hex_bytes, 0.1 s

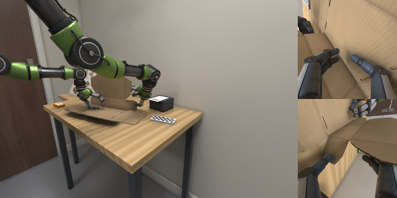R -103 243 868, -64 46 62, -40 -88 24, 73, tips 0 -46 146, 12 44 147, -12 44 146. L -321 301 882, 69 72 6, -72 70 -5, 27, tips 0 17 141, 12 -28 146, -12 -28 146. Base. Camera 325, 0 28 96, 100 0 0

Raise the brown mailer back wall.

7F57BF77B83B7E189A6C18008008008008008008008008008008008008008008006E3800800800800800800800800800800800800
